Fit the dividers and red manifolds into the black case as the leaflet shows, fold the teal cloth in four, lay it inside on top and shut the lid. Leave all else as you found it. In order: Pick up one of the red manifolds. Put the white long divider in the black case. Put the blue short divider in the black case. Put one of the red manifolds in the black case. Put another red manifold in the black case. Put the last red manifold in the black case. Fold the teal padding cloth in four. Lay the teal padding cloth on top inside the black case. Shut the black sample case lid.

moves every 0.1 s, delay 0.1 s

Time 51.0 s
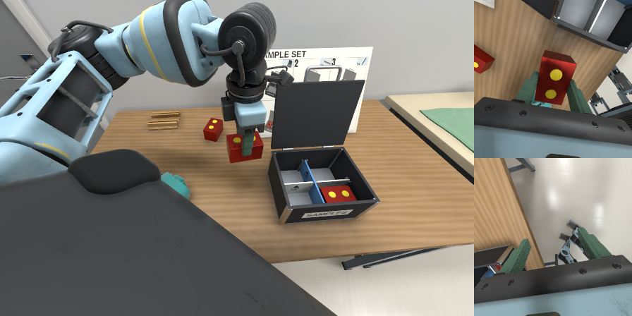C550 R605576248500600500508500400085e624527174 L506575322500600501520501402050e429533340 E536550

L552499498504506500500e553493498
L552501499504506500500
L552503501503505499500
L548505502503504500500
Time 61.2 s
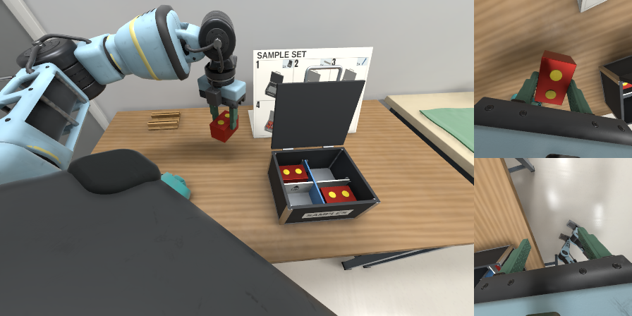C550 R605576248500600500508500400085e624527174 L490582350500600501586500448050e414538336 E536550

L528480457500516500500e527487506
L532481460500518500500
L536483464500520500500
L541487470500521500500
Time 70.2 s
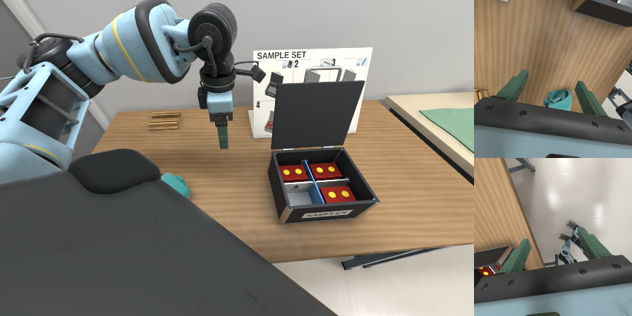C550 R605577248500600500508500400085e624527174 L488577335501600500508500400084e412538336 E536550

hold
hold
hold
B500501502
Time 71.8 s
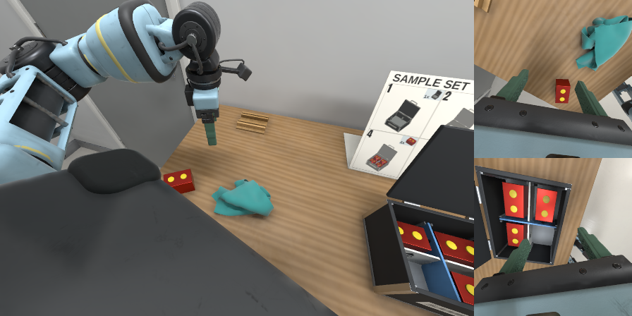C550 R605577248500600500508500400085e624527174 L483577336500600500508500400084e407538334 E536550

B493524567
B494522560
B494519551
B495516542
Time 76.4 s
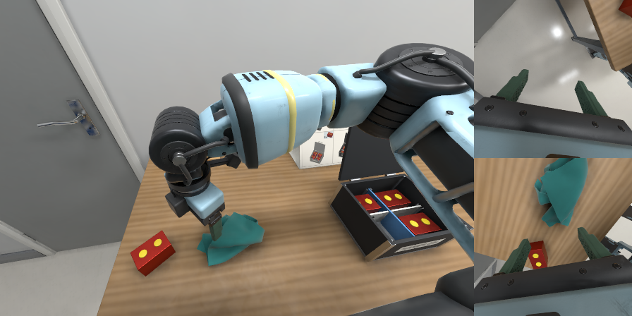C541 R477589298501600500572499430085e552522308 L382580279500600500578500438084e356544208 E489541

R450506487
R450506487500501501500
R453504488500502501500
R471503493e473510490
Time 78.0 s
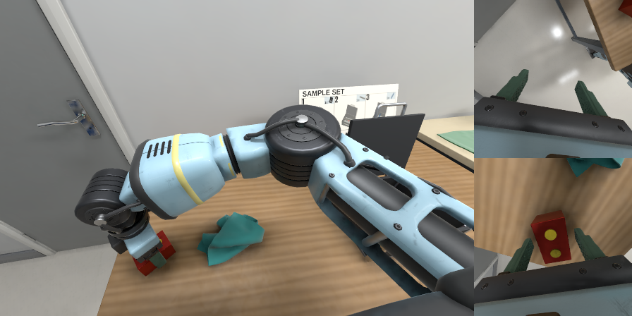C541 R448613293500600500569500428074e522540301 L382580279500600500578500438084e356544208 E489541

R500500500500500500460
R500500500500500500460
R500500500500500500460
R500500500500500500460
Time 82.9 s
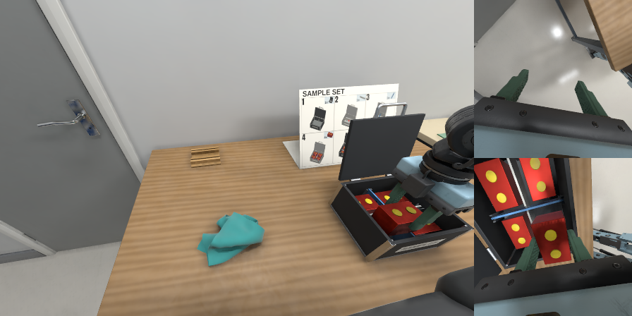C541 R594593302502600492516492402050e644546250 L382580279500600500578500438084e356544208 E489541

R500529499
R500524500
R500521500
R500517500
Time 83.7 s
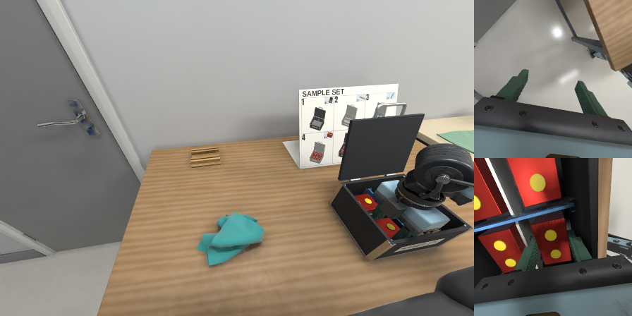C541 R594610302502600492516492402050e644548249 L382580279500600500578500438084e356544209 E489541

hold
R500499501500500500500
hold
hold
hold
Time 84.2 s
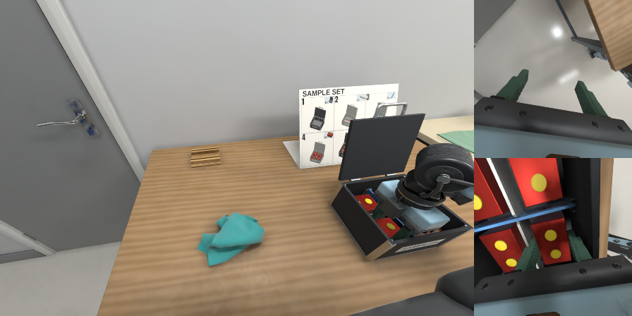C541 R594610302502600493516492402050e644548249 L382580279500600500578500438084e356544208 E489541

R500500499500500500510
R500500499500500500503
hold
hold
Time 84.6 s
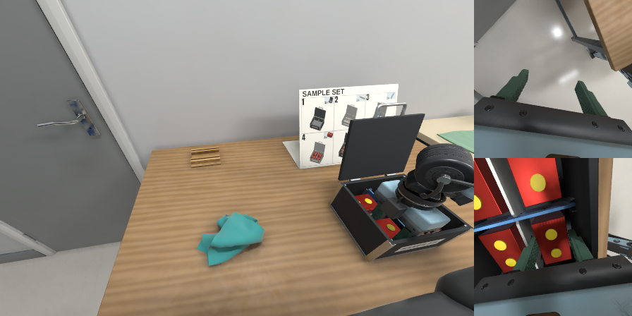C541 R594610302502600493516493402053e644548249 L382580279500600500578500438084e356544208 E489541

hold
R500489500499500500500
R500473499
R499462499
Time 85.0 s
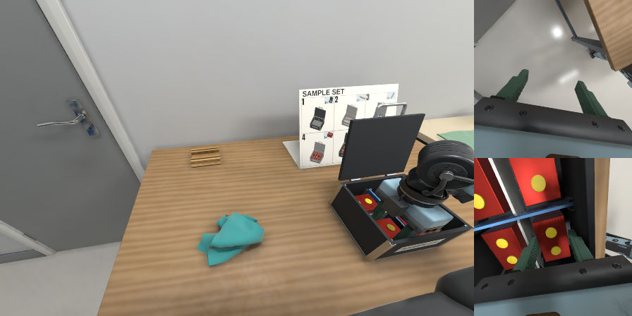C541 R594606302502600492516492402053e644547249 L382580279500600500578500438084e356544208 E489541

R497460499
R485468501503497500500
R468479504507493501500
R457488504507490501500
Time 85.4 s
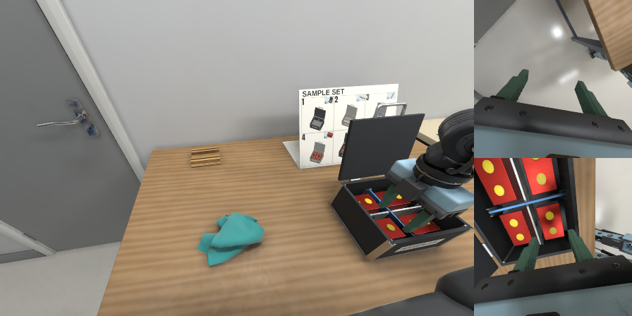C541 R589591302501600496519496402053e644546251 L382580279500600500578500438084e356544208 E489541

R452493504503489501504
R450498504500489501500e479483545 Le499500500
R450502505499489500503e475483547
R450505505500488500500e470485546
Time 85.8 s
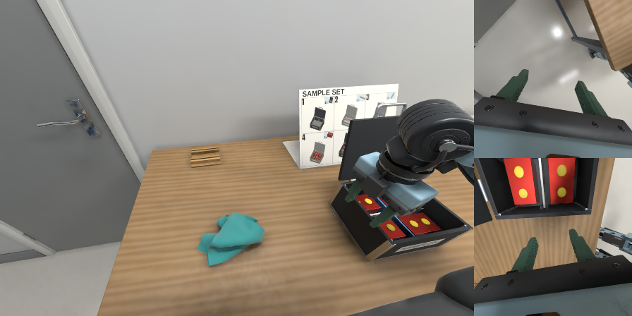C541 R568589304501600500535500406060e638540267 L382580279500600500578500438084e356544208 E489541

R450508505500488501500e466489544
R451509506500489501500e465492541
R451510506500489500500e461494540
R451511506500489500500e458495537
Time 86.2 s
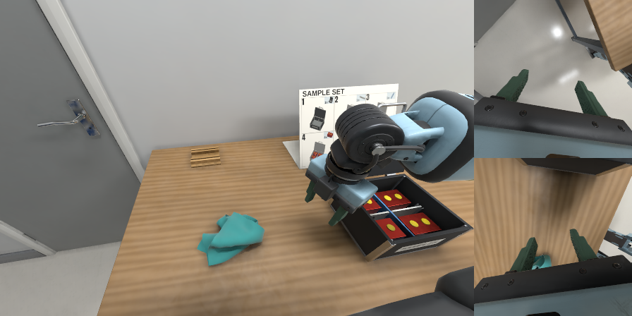C541 R549592306501600500549499413060e623535286 L382580279500600500578500438084e356544208 E489541

R451511506500489501500
R451510506500490501500
R451509506500490501500
R451509505500491500500
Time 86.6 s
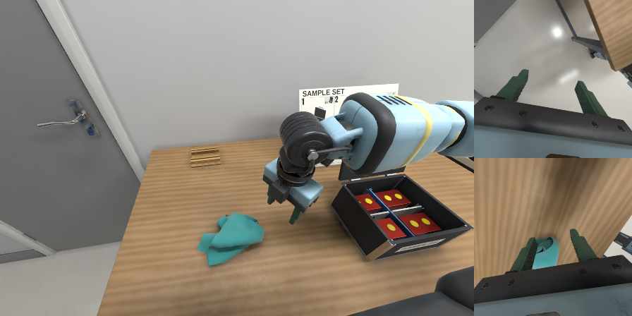C541 R527596309501600500562499422060e603534301 L382580279500600500578500438084e356544208 E489541

R451508505501491500500e452500518
R450506505501491501500
R451504504500492501500
R466503502500494500500
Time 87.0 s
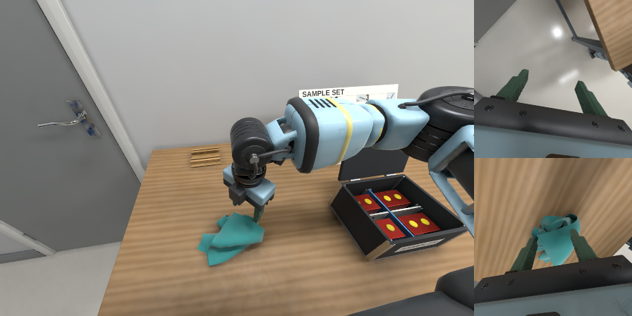C541 R503601312501600500574500433060e581535310 L382580280500600500578500438084e356544209 E489541

R486501501
hold
hold
R501506502500494501487
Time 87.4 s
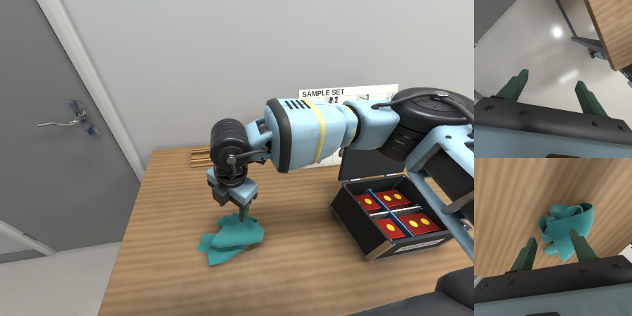C541 R496601312501600500576499435060e572536312 L382580280500600500578500438084e356544209 E489541

R501513503500488501484
R502518503500490501500
R502519502500494501500
R501520501 L500500500
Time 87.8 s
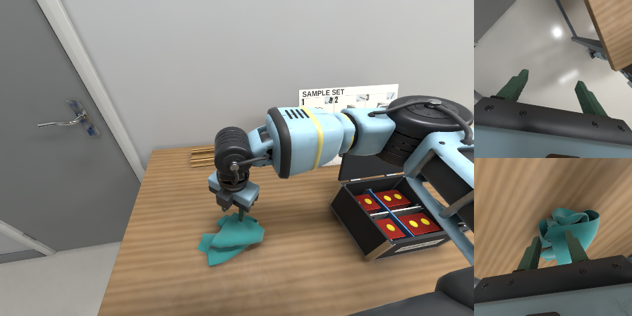C541 R497607313499600500584501446044e573539312 L382580280500600500578500438084e356544208 E489541

R500519500
R499513500
hold
hold
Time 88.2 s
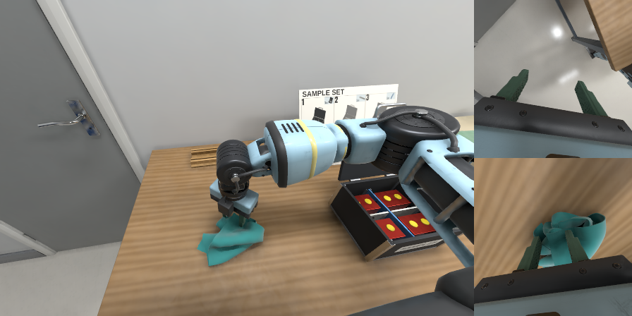C541 R497613313499600500585501447044e573544312 L382580280500600500578500438084e356544208 E489541

R500500500500500500490
R500500500500500500490
R500500500500500500490
R500500500500500500490
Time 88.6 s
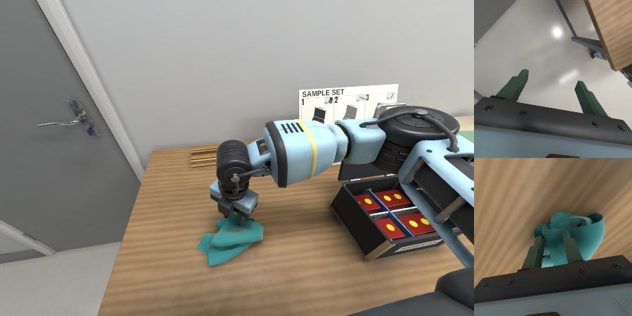C541 R497614313499600500585501447028e573544312 L382580280500600500578500438084e356544208 E489541

R500500500500500500490
R500500500500500500490
R500500500500500500491
R500500500500500500493
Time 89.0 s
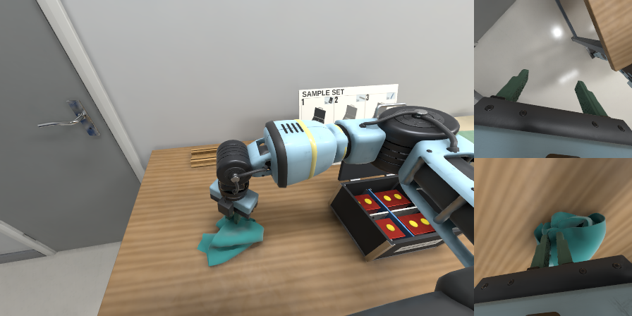C541 R497614313499600500585501447009e573544312 L382580280500600500578500438084e356544208 E489541

hold
R500500500500500500495
hold
hold
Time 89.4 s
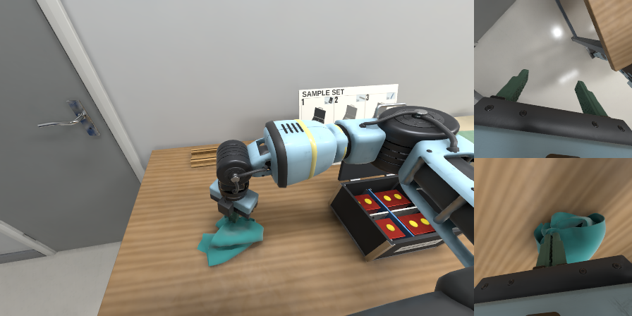C541 R497614313499600500585501447002e573544312 L382580280500600500578500438084e356544208 E489541

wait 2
R506487502e506489499 L520504504500502500500
R511473504 L540509508500505500500
R513468505 L548510509500506500500
R513470505 L547510509500506500492
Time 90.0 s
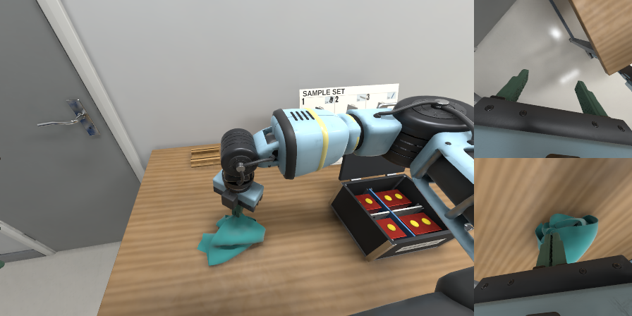C541 R500605314499600500585501447002e576539311 L393582282500600500575500434084e357544213 E489541

R516475507500503499500 L546510508500506500500e507500534
R521481509500506499500 L546510508500505499479e509499535
R527489512500511500500 L547510509500505499500
R532497513499515500500 L547510509500506500500
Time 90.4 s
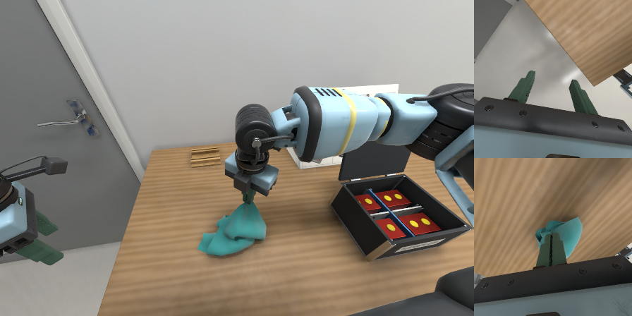C541 R508596318499600500581501442002e583534309 L414587285500600500570500428059e360545228 E489541

R533503514499517500500 L547510509500506500500
R530508513500516500500 L547510509500506500500
R526514511500515500500 L547510509500506500500e524502541
R524519510500514500500 L546510509500506499500
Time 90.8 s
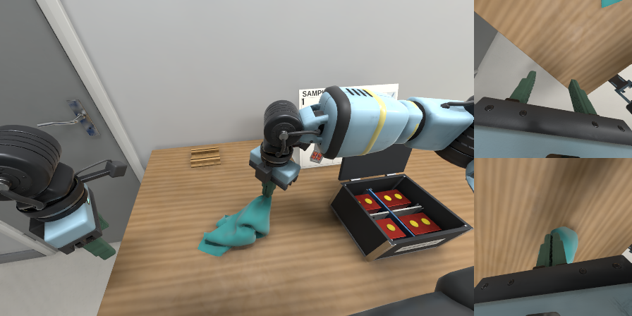C541 R522598323499600500565500424002e595535305 L435591289499600500563500422060e367547247 E489541

R522521510500514500500 L546510509500505499500
R520519509500513500500e513507494 L547510508500505500500
R513511506e508502496 L547510509500506500500
R504503502501502500500 L547510509500506499500
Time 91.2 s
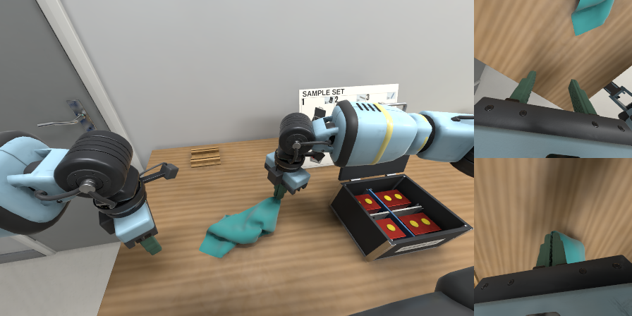C541 R531606327499600499549500413002e603539302 L455596293499600500556500417060e381548264 E489541

R500500500 L546510508501506499500
L543509507501505500500
L527505505500503500500
L509502502
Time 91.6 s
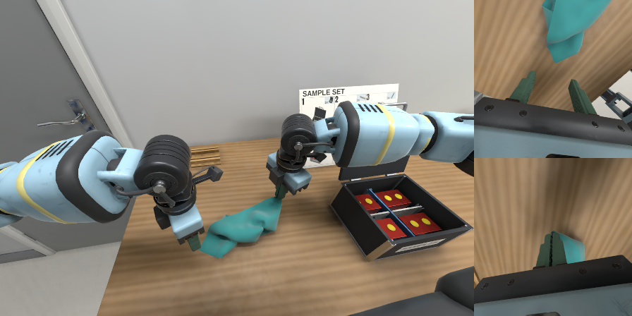C541 R532606327499600500548501412002e603539302 L473599296500600500549500413060e398551277 E489541

hold
hold
hold
hold
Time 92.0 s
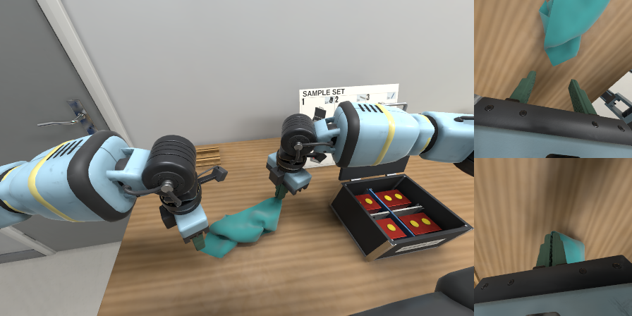C541 R532606327499600500548501412002e604539302 L475600296500600500549500413060e400551278 E489541

hold
L500504500500493500497
L501509501500486500500e500502500
L502511502500484500497
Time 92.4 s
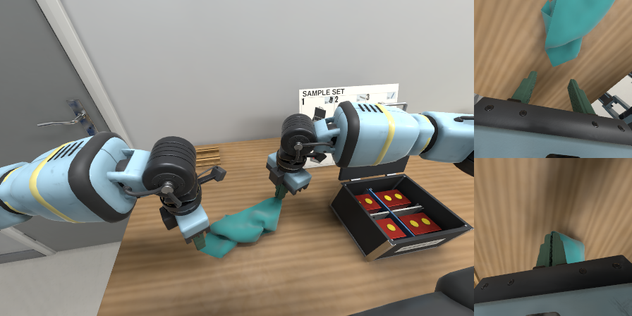C541 R531606327499600500548501412002e603539302 L475601296500600500552500415056e400552278 E489541

L502511502500483500494
L502511501500483500500
L501511501500483500497
L501511501501484500500
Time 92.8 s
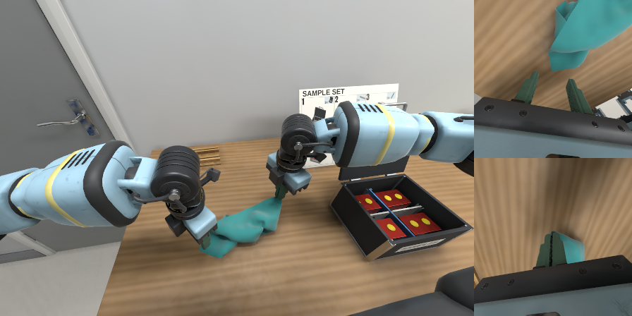C541 R531606327499600500548501412002e603539302 L476606297500600500574500433048e400554278 E489541

L502511501501484500500
L502511501500483500500
L501512501500484499496
L501515501500488499500
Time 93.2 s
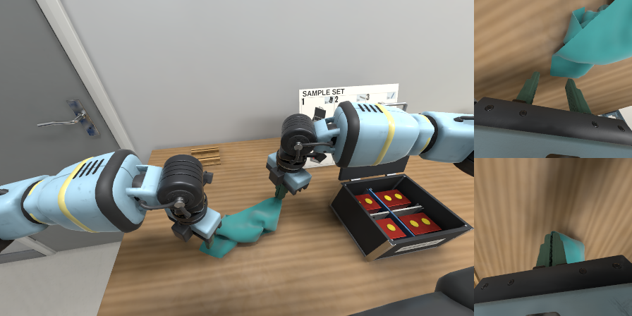C541 R531606327499600500548501412002e603539302 L477611297500600500589500454044e401557278 E489541

L501517501500492500500
L501520500
L500521500
L500514500
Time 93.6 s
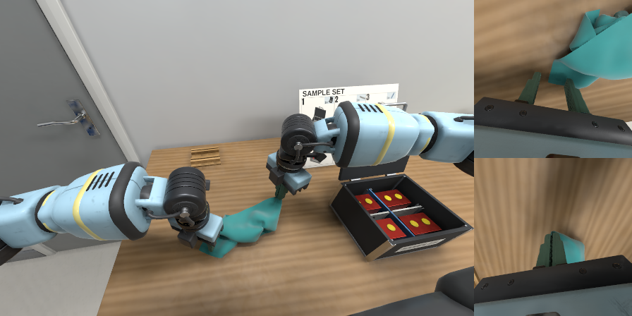C541 R531606327499600500548501412002e603539302 L477619297500600500593500463044e401562277 E489541

hold
hold
L499501500500500500460
L499501500500500500460
L500501500500500501463
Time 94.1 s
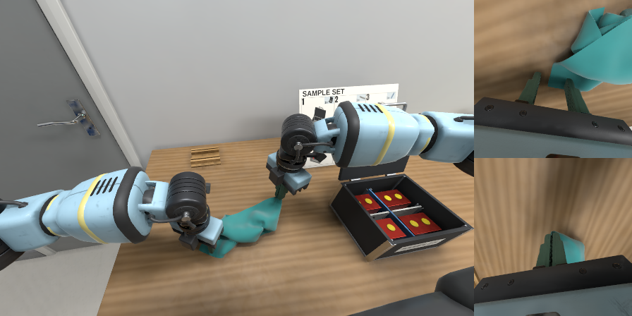C541 R531606327499600500548501412002e603539302 L477621298501600500593499463037e401564277 E489541

hold
hold
L499502500500500500500
hold
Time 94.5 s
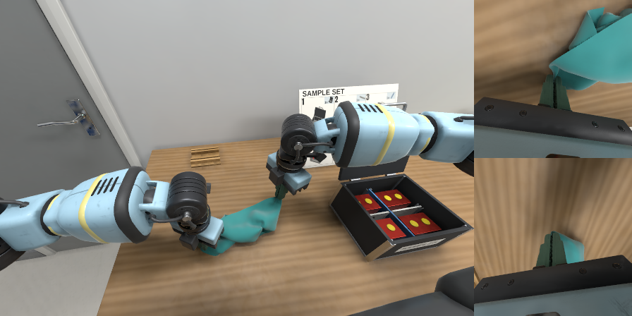C541 R531606327499600500548501412002e603539302 L477621298500600500593500463002e402564277 E489541

hold
R500486500 L499487500
R500472501 L498473500
R498467502500501500500 L496466503500503500500
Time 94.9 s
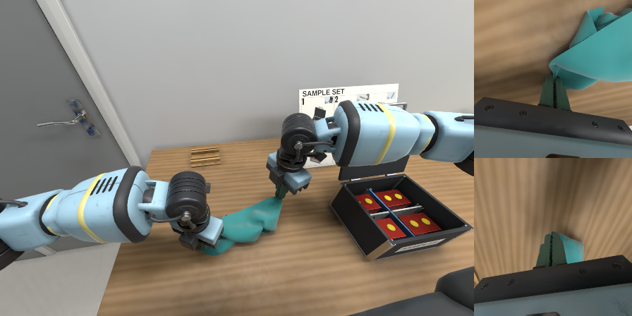C541 R532604327499600500548500412002e604538302 L477619297500600500593500463002e401563277 E489541

R496470503499502500500 L493466506500506500500e495477501
R493472507500504500500 L488466512500511500500
R490474509500505500500 L482466517500515500500
R488474510500506500500 L479465519500517500500
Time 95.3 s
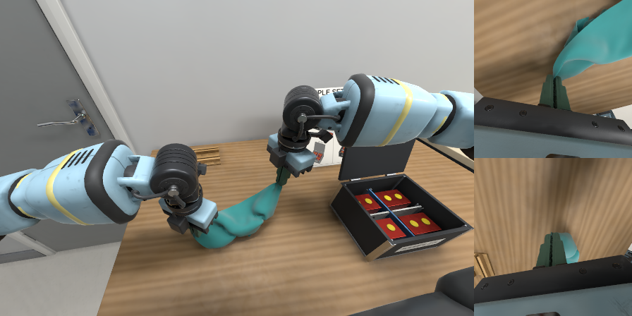C541 R530591329499600500546500411002e602533302 L474604301500600501589500455002e399553278 E489541

R488475510500506500500 L479465520500519500500
R488475511500505500500e485484503 L479465520500519500500
R488475511500506500500 L479465520500518500500
R487474511500506500500 L479466521500518500500
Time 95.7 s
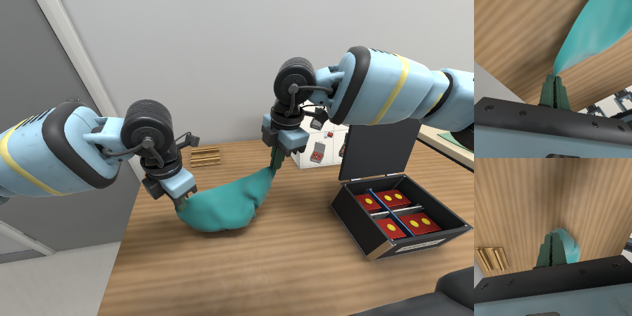C541 R525579334499600500538500407002e596527303 L465589309501600500574500432002e395545275 E489541

R487475510500505500500 L480466521500518500500e498471496
R488476510501505500500 L480466520501518501500e498469495
R489477509501506501500 L481466520501518500500e499469494
R489479508501505503500 L483471518502516499500e497478494
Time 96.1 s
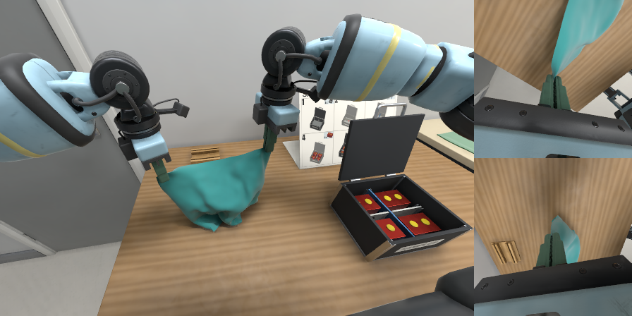C541 R519568338499600500530500405002e588522305 L456574319500600500553500415002e394535273 E489541

R490480508501504504500 L485473517504514497500e497487495
R491483507501504505500 L486477515504512496500e496493495
R491483507501504505500 L487477514505512496500
R492485506501504505500 L487479513505512496500
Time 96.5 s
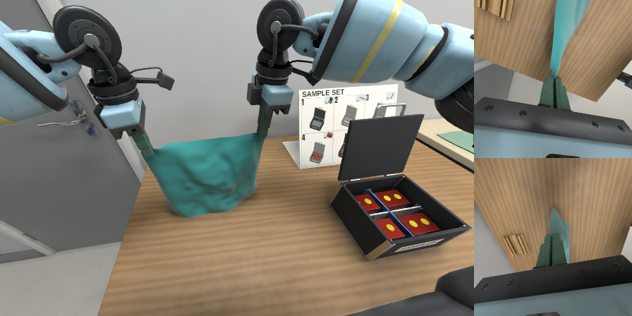C541 R515560342493600502523503403002e585518305 L448562326505600504533502406002e392528271 E489541

R492485506501503505500 L488480513504511496500
R495491504501502504500 L493488508502506498500
L498496503
hold
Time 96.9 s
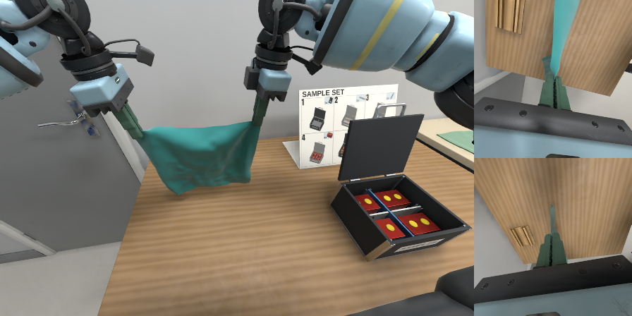C541 R511554344487599503518506402002e583517305 L444554331511599508519506402002e392526270 E489541

hold
hold
hold
hold
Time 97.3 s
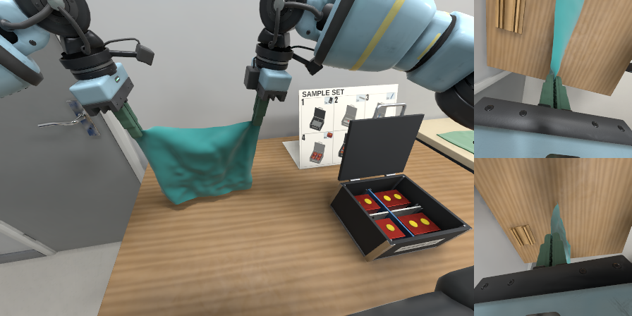C541 R511554344486599504518506402002e584517305 L444554331510599508519506402002e392526270 E489541

R500500499
R499500499
hold
hold
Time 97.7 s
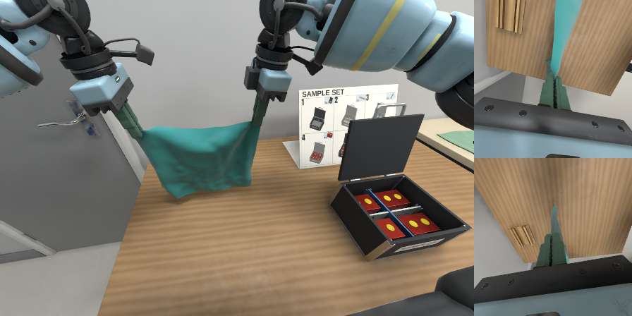C541 R511554344487599504518506402002e584517305 L444554331510599508519506402002e392526270 E489541

hold
hold
hold
hold
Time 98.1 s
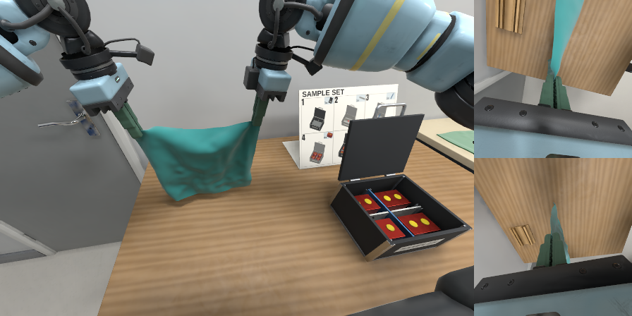C541 R511554344486599504518506402002e583517305 L444554331510599508519506402002e392526270 E489541

hold
hold
hold
hold
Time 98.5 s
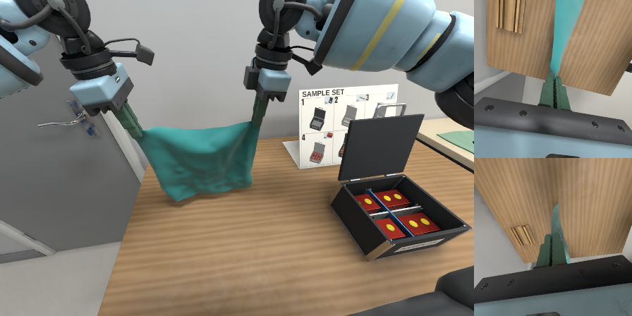C541 R511554344486599504518506402002e583517305 L444554331510599508519506402002e392526270 E489541

hold
hold
hold
hold
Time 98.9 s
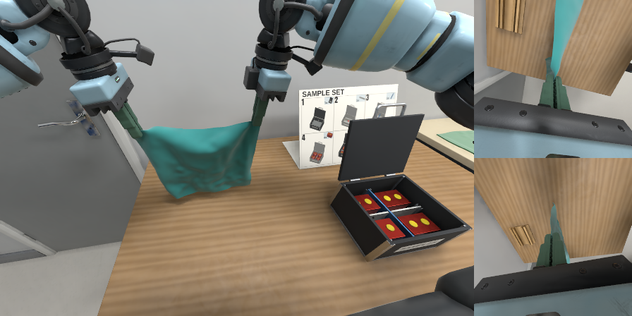C541 R511554344487599504518506402002e583517305 L444554331510599508519506402002e392526270 E489541

hold
hold
hold
hold
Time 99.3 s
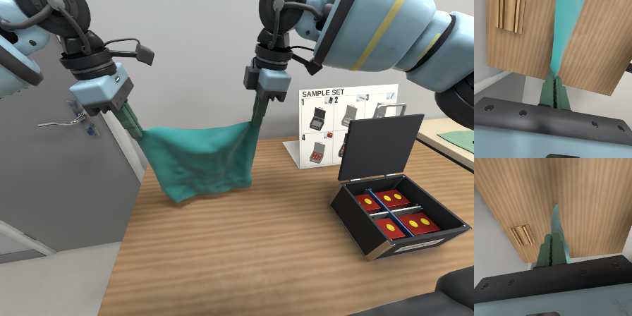C541 R511554344487599504518506402002e583517305 L444554331510599508519506402002e392526270 E489541

hold
hold
hold
hold
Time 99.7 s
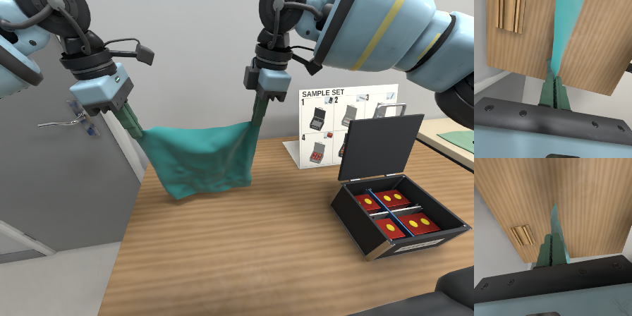C541 R511554344487599504518506402002e583517305 L444554331510599508519506402002e392526270 E489541

hold
hold
hold
hold
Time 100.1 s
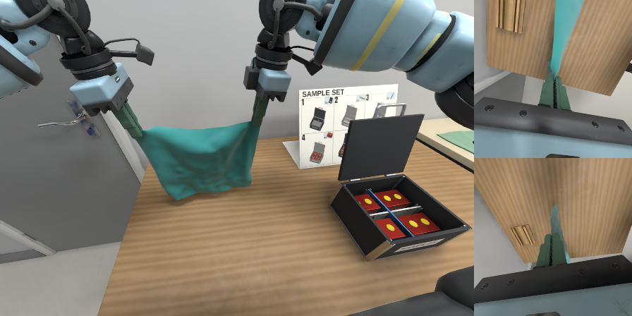C541 R511554344487599504518506402002e583517305 L444554331510599508519506402002e392526270 E489541

hold
hold
R503510490499500497500 L502510489498501502500
R505520479498500494500 L504520478497500504500
